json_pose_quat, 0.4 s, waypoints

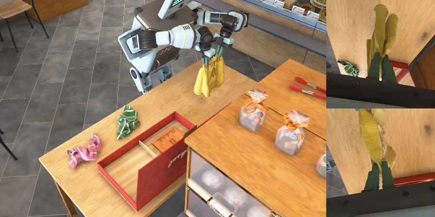R 458 -55 333, -1 16 -99, 100 0 -1, 8. L 453 66 331, 0 -31 -95, 100 1 0, 7. Base. Camera 1416 -1251 1433, -54 48 -69, 68 73 -2
{"right": {"position": [0.458, -0.055, 0.333], "rotation": [0.064, -0.704, -0.705, -0.053], "gripper": 0.008}, "left": {"position": [0.453, 0.066, 0.331], "rotation": [0.113, 0.696, 0.700, -0.110], "gripper": 0.007}, "base": [0.000, 0.000, 0.000]}

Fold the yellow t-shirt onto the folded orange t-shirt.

{"right": {"position": [0.457, -0.055, 0.333], "rotation": [0.063, -0.713, -0.697, -0.054]}, "left": {"position": [0.454, 0.066, 0.331], "rotation": [0.115, 0.705, 0.691, -0.111], "gripper": 0.004}}
